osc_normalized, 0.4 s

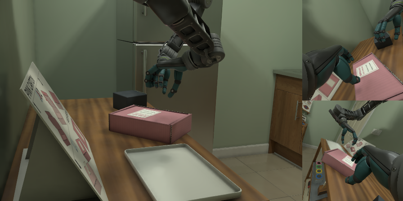R 47 -122 128, -14 47 -87, -5 88 48, 60, tips 15 9 125, 21 84 125, 4 84 125, -13 85 121. L -33 86 166, 37 -4 -93, -92 9 -38, 60, tips 15 -9 124, 21 -84 125, 4 -84 125, -12 -85 122. Base. Camera -417 1053 365, 39 -89 -23, -91 -40 2

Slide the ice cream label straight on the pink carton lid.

[-0.136, 0.051, -0.073, 0.057, 0.027, -0.042, 0.08, -0.001, 0.069, 0.002, 0.000, -0.075, 0.000, 0.000, -0.076, 0.000, -0.001, -0.073, -0.002, 0.000, 0.000, 0.000, 0.000, 0.000, 0.000, -0.25, 0.000, 0.000, 0.000, 0.000, 0.000, 0.000, 0.000, 0.000, 0.000, 0.000, 0.000, 0.000, 0.000, 0.000, 0.000]
